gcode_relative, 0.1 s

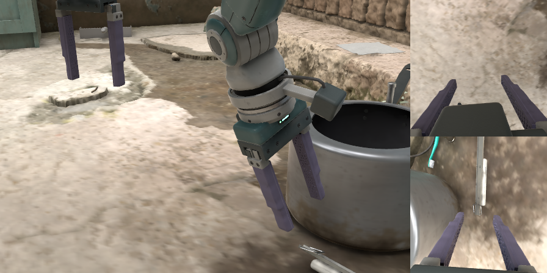R 188 -372 109, 22 -27 -94, -88 35 -31, 52. L 240 -22 220, 0 0 -100, 0 -100 0, 80. Camera -283 -490 402, 81 43 -39, 46 -89 -1

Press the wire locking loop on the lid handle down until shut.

M2
